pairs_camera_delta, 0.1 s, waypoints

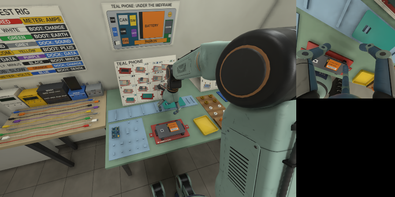R 125 58 670, 0 70 72, 97 -17 17, 80, tips 0 -50 146, 41 24 147, -41 24 146. Base. Head -14 46. Camera 1396, 0 -70 -72

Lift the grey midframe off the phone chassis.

position x=-14 y=+49 z=-48 rotation rx=-0.4 ry=-0.4 rz=-0.4 grip=+10 thumb thumb_x=+0 thumb_y=-3 thumb_z=+0 index index_x=+5 index_y=+3 index_z=+0 middle middle_x=-5 middle_y=+3 middle_z=+0 | base forward=+0 left=+0 turn_left=+0.0 | head pan=-0.7 tilt=+0.2
